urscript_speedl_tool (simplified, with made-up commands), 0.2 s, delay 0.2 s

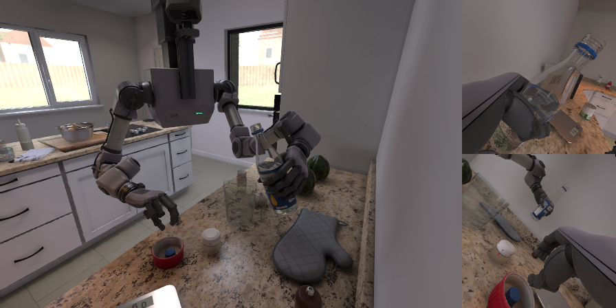R -189 403 521, 51 79 -34, 78 -59 -21, 37, tips 15 20 124, 23 73 125, 5 73 126, -11 41 66, -27 37 59. L 90 245 480, -78 56 -27, -18 22 96, 40, tips 15 -16 123, 23 -71 125, 5 -71 124, -14 -78 121, -36 -83 107. Base. Camera 1467, 0 33 94, 100 0 0

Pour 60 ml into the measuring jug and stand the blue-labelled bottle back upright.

right: speedl(in_tool([0.135, 0.052, 0.031, -0.31, 0.17, -0.16]), a=5)
right: rq_move(154)
right: set_thumb([0.000, 0.000, 0.000])
right: set_index([0.000, 0.000, 0.000])
right: set_middle([0.000, 0.000, 0.000])
right: set_ring([0.000, 0.000, 0.000])
right: set_little([0.000, 0.000, 0.000])
left: speedl(in_tool([-0.072, 0.164, -0.069, 0.08, -0.54, 0.39]), a=5)
left: rq_move(190)
left: set_thumb([0.000, 0.000, 0.000])
left: set_index([0.000, 0.000, 0.000])
left: set_middle([0.000, 0.000, 0.000])
left: set_ring([0.000, 0.000, 0.000])
left: set_little([0.000, 0.000, 0.000])
set_base([0.000, 0.000, 0.00])
